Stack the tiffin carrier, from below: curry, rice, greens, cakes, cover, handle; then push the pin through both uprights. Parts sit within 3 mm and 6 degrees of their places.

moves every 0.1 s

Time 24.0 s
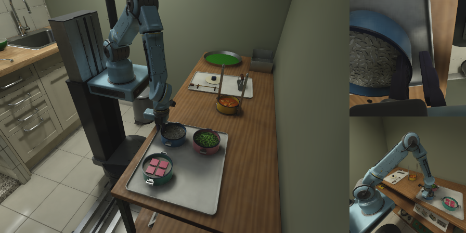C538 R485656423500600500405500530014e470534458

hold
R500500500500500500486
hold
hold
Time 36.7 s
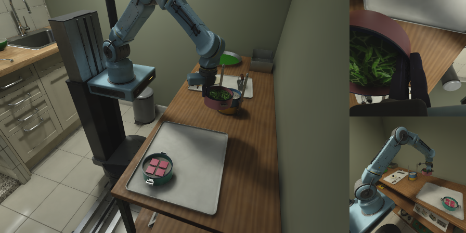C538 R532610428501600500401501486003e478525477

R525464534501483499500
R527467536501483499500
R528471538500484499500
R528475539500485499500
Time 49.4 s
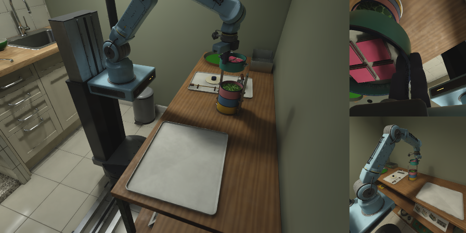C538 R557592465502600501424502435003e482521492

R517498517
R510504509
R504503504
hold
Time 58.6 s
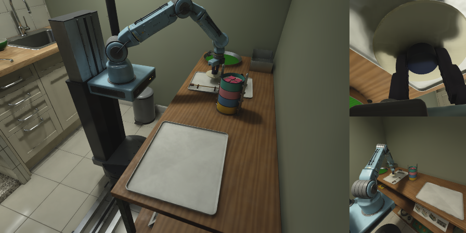C538 R569648562501600500429500429032e508549541

R500452486500489501500
R501452479500487501500
R502454474500486500500
R501456470500486500500
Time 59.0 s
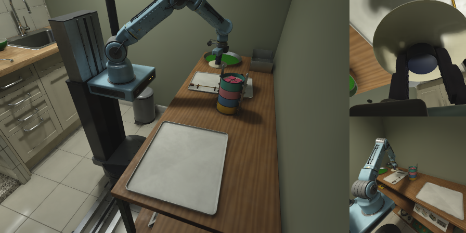C538 R569627552500600500445500417032e502537533

R501458467500486500500
R501462464500486500500
R502464461500485500500
R502466459500485500500
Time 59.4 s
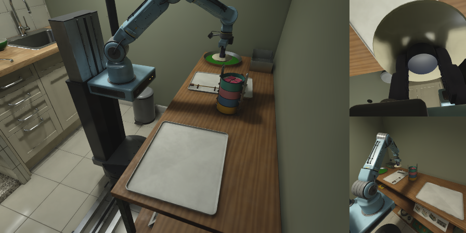C538 R570610535500600500465500406032e496529522

R502468457500485500500
R501472456500485500500
R502474454500485500500
R502478452500486500500
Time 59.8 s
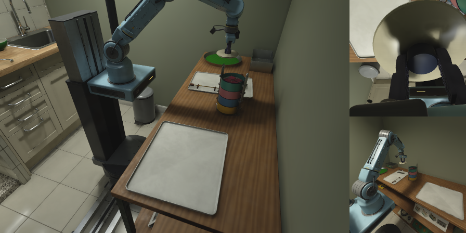C538 R570597515500600500487500401032e492525512

R502480451500486500500
R501484449500486500500
R502491449500487500500e499507472
R502502452500488500500
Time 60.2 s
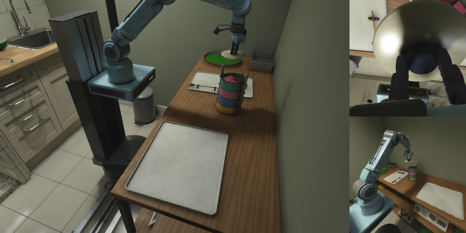C538 R571592493500600500507500400032e491526500

R501511457500489500500
R501516474500492499500
R501516489499495499500
R500509497
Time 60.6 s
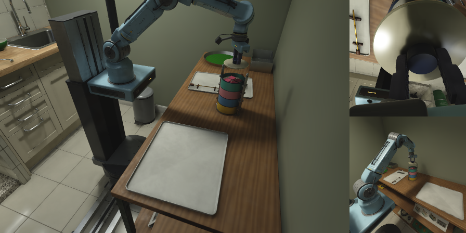C538 R572598483500600500518500402032e492530493

hold
R500500500
hold
R500502501
R500508500
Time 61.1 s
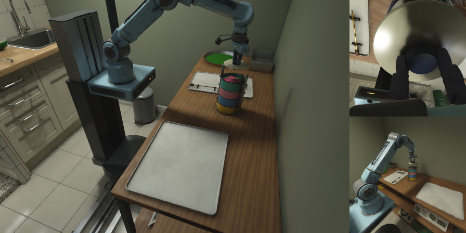C538 R571599483500600500518500402032e492530493

R500516500501500501500
R500523500
R500526499
R499525500
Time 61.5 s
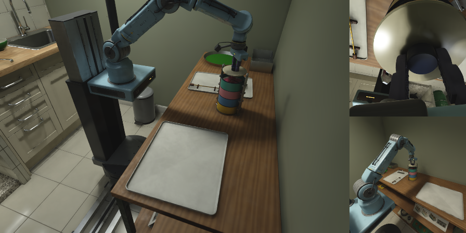C538 R572607483499600501518501402032e495533492

R500520500500500501500
R500510500
hold
hold
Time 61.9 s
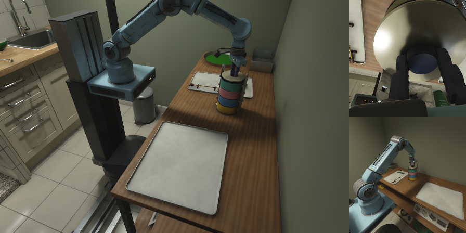C538 R571614483498600501518501402032e496535491

hold
R500502500
R500504499500500499500
R500506499
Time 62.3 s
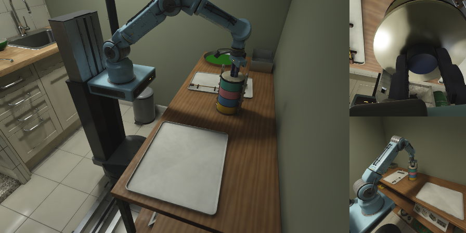C538 R572615483499600501518501402032e496536491

R500505500
R500503500
hold
hold
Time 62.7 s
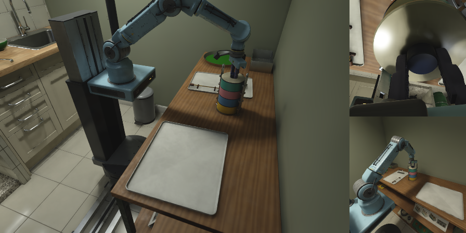C538 R572616483499600500518500402032e496536491

R500501500500500500513
hold
hold
hold
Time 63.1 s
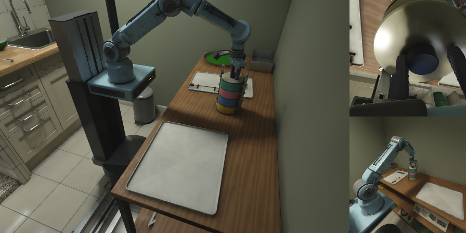C538 R572616483499600500518500402046e496536491

hold
hold
R500491501
R501482503500499500494
R504473509500494499500
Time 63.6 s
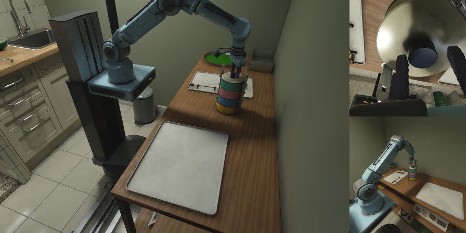C538 R572612483499600500518500402045e496535491

R509470517499489498500
R514481528498485496500
R518496536498483496500
R520507537498483496500
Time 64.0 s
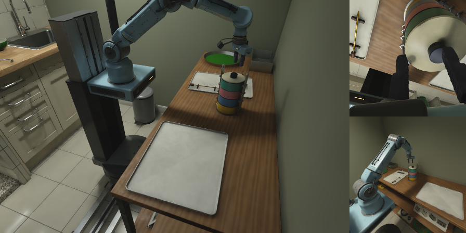C538 R576604492504600499535497407040e496533497

R519512535499482496500
R517515533499482496500
R517517532499482495500
R516518533500482495500
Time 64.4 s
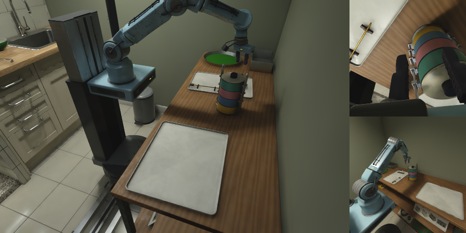C538 R585611509511599499562492422040e502538503

R515519531500482495500
R515519529500483495500
R515521529501482495500
R515523529501482495500
